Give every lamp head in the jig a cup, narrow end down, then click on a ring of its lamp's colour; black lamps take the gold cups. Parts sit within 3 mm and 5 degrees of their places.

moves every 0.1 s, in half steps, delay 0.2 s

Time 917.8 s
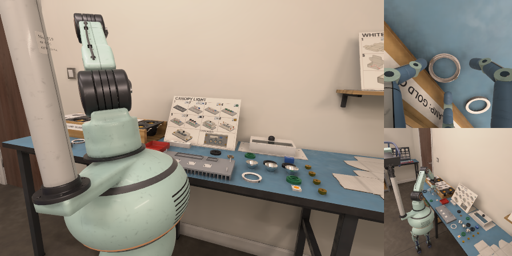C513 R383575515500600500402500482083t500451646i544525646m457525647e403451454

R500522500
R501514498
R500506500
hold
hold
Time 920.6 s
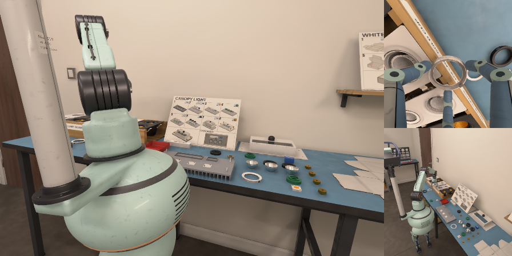C513 R374552531500600499402500482068t500459647i537521646m463521646e404452455

R493522512
R496518502
R500512500t500504499i494497499m506497499
R500506500t500501500i498499500m502499500
Rt500499500i501501500m499501500
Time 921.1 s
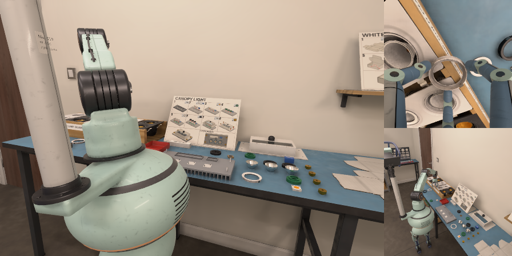C513 R371556536500600500402500482068t500458647i537521646m463521646e402462461

Rt500497500i503502500m497502500
Rt500495500i504502500m496502500
hold
Rt500497500m498501500
Ri501501500m499501500
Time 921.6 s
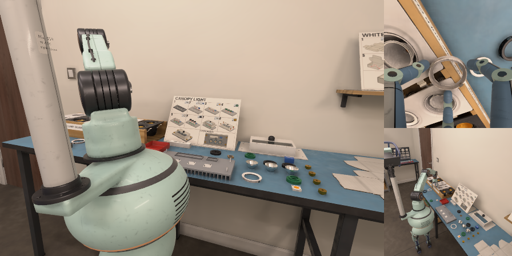C513 R371557536499600500402499482076t500454647i540523646m460523647e402462461

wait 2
R500492500500498500500
R501482498499498497500
R499476497503494492500
R496476495503488488500t500506500i495497500m505497500
R494484491503482480500t500512500i490494500m510494500
R495496490504478474500t500512500i490494500m510494500
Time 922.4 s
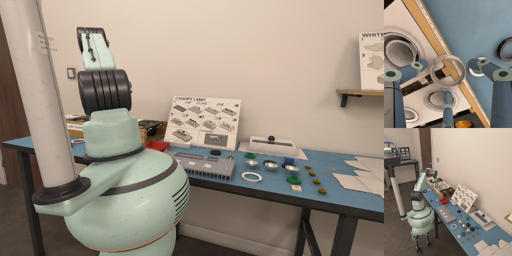C513 R371554536502600500402502480079t500452647i541524646m459524647e401461460

R494502487505476473500t500512500i490494500m510494500
R493502489506476471500t500501500i496498500m504498500
R493502489506476471500t500504499i495497499m506497499
R494504487505476473500t500505500i496498500m504498500
R494504487506474471500t500505500m504498500
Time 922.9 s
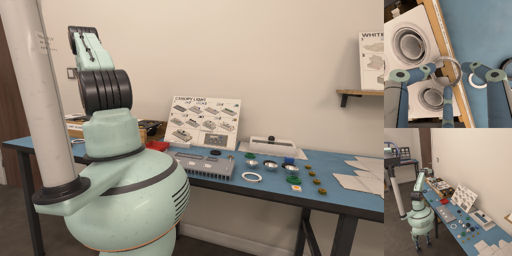C513 R370552533524597507411525461051t500467647i529517646m471517647e394462456

R494502487506474471500t500501500i500500501m500500501
R494502487505476473500t500503499i496498499m505497499
R494504487506476471500t500501500i498499500m501499500
R494504487506476471500t500503500i496498499m504498499
R494504487505476473500t500499500i501501500m499500500
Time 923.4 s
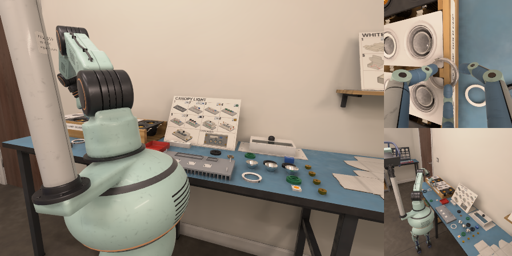C513 R369552530545587520432548444042t500471646i526515646m475515647e387463452

R494504487503476472500t500499500i500500501
R496504488505476470500
R496504488506474471500
R495504485505474473500
R495504485505476473500
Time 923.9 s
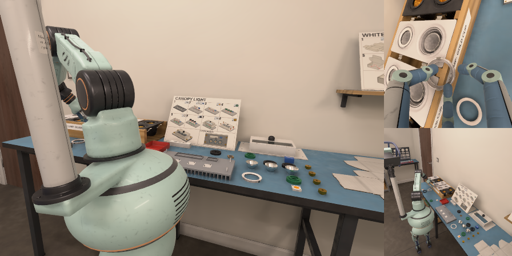C513 R368553527560571537463566435040t500472646i524514647m476513646e380465447

R497504486506476471500
R496504488506476471500
R496504488505476473500
R497504486505474473500
R497504486506474471500
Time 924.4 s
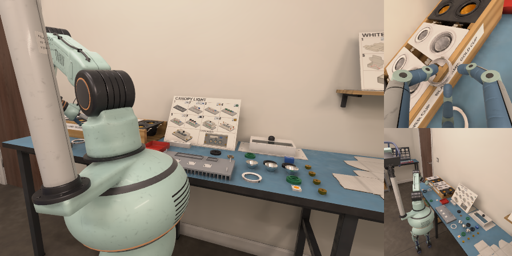C513 R367553524566551555497575433040t500472646i524514647m476514646e375466442

R497504486506476471500
R497506489505476473500
R499506490505476473500
R500508493506476471500
R499512494505476473500
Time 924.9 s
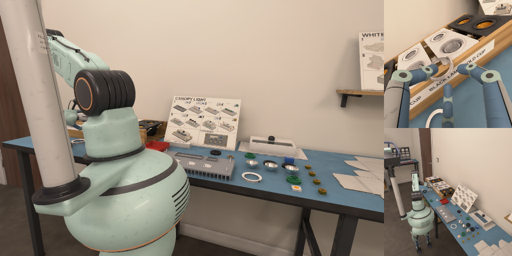C513 R366554521562531572532574441040t500472646i524514647m476514646e371468438

R499514497505474473500
R503514499506474471500
R503514499506476471500
R503512499504478474500
R503512499505478477500
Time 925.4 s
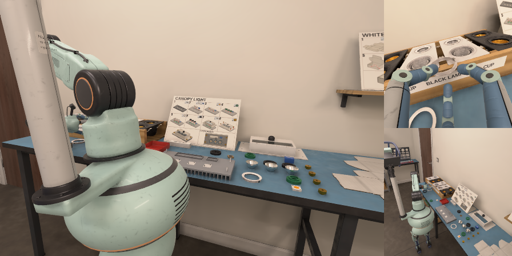C513 R365556520548512587564563456040t500472646i524514647m476514646e368473437

R503508499504484482500
R501506498503490488500
hold
hold
hold
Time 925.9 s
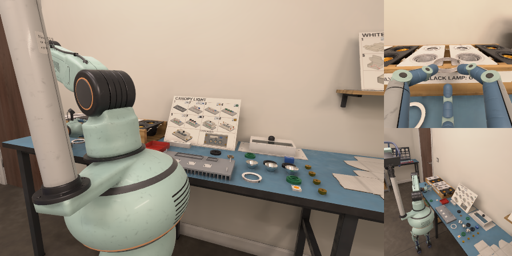C513 R365559520534500594581550470040t500472646i524514647m476514646e367477439

hold
R499500502
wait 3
R501500506t500501500i496498499m503499500
R504500512t500505499i492495497m507496498
R506500520t500501500i498499499m502499500
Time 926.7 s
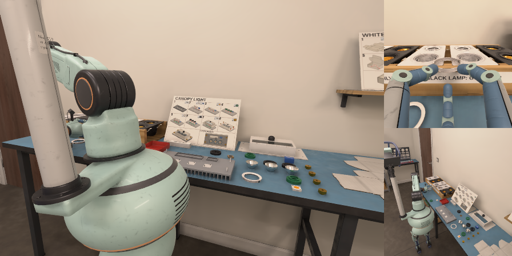C513 R365559520534500594581550471040t500472646i524514647m476514646e367477439

R506500528i503502501m498501501
R508502526t500498501
R508502521
R505500515
R502500508
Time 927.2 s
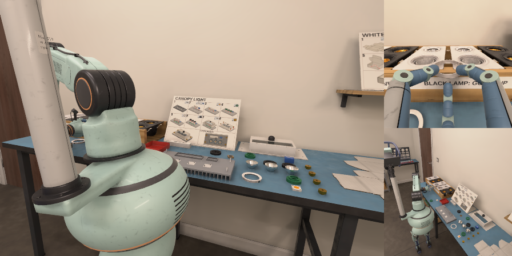C513 R367559525534500594581550471036t500473646i522513647m478513647e369478442

R502500504
hold
R500500500
hold
hold
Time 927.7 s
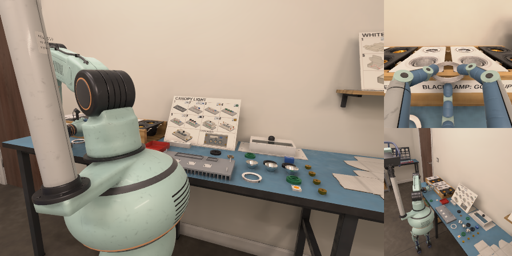C513 R368559528534500594581550471038t500473647i523514647m477513647e370478443

hold
Rt500512500i489494500m511494500
R500502500
Rt500512500i489494500m510494500
Rt500504498i494496497m506497497
Rt500503499i497498499m503498499
Rt500503499i496498498m505497498
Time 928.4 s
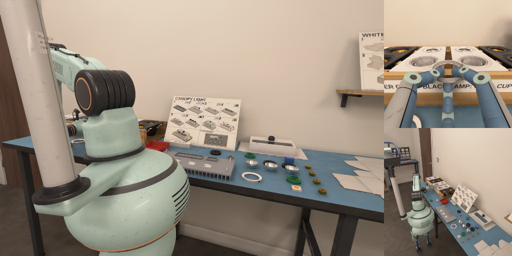C513 R368559528534500594581550471014t500486647i513508647m487508647e370479443

Rt500506498i493496497m508495496
Rt500508497i490495495m511493494
Rt500506497
R500496500t500496502i504503503m496502503
R499492497
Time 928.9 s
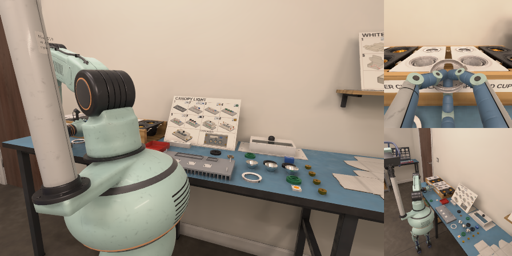C513 R368559528534500594581550471000t500491644i506503644m493503644e370479443

R499488497t500497502
R499490497
hold
hold
R498500496
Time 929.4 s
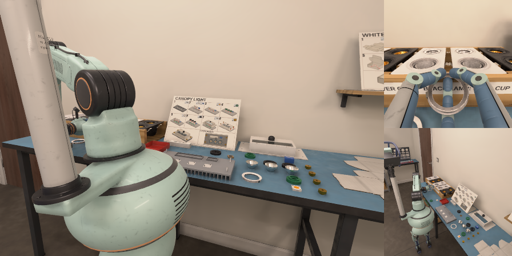C513 R367557527534500594581550471008t500487647i510506647m489506647e370477443

R496500491
R494500482
R493500477497500501500
R495502474491500504500
R499504476484500507500
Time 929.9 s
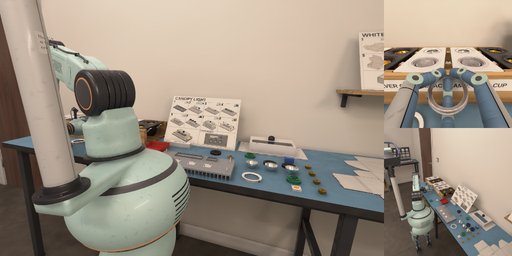C513 R367557524534500594581550471008t500488647i510506647m489506647e370476442

R502504478476500509500
R505504480471500508500
R508504479470500510500
R507506481469500512500
R507506481469502512500
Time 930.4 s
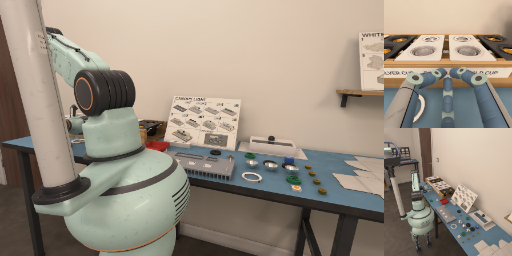C513 R367559518533521592578549461008t500488647i510506647m489506647e371467437

R506506483472502511500
R505504484474506512500
R504502486474510515500
R501500491480514518500
R500500493482518517500
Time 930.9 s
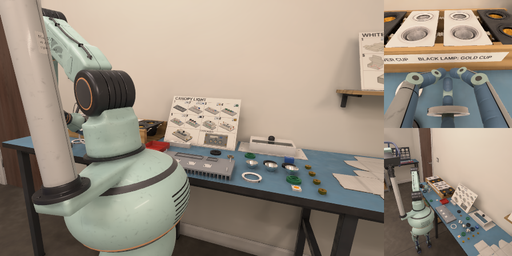C513 R368561513531548582571545447009t500488647i510506647m489506647e377454434

R499502494482520517500
R500500496481520519500
R501500494481518519500
R501500494484518518500
R501500494484520518500
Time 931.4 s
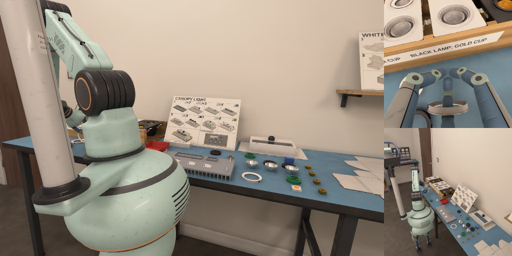C513 R368562510534566567553545428009t500488647i510506647m489506647e381448433

R500500496482520517500
R500500496482518517500
R501502494481518519500
R501502494481520519500
R501502494482520517500
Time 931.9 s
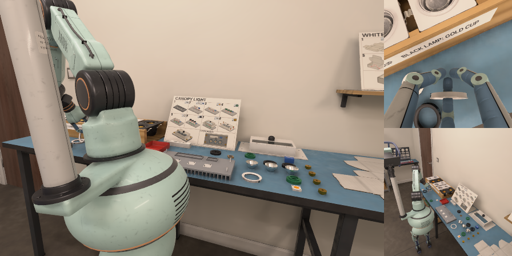C513 R368562508532581549531540414009t500488647i510506647m489506647e386445434

R499500494484520518500
R500500496483520520500
R501500494481518519500
R501500494482518517500
R501502494482518517500
